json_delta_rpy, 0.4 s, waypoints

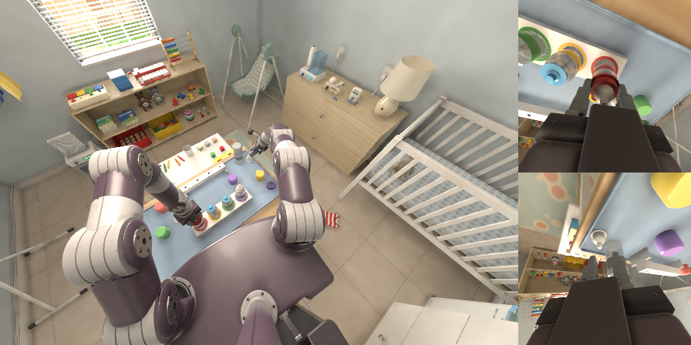R 598 -335 99, 34 39 -86, -75 66 0, 29. L 357 103 139, 2 0 -100, -30 95 0, 48. Base. Camera -5 -38 941, 46 -26 -85, -50 -87 0

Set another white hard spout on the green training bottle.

{"right": {"position": {"x": 1.5, "y": 0.3, "z": -0.7}, "rotation": {"roll": 0.0, "pitch": 0.2, "yaw": 0.0}}, "left": {"position": {"x": 3.8, "y": -1.2, "z": -12.7}, "rotation": {"roll": -0.1, "pitch": 0.1, "yaw": -12.0}, "grip": 0.40}, "base": {"forward": -0.1, "left": 0.0, "turn_left": 0.0}}
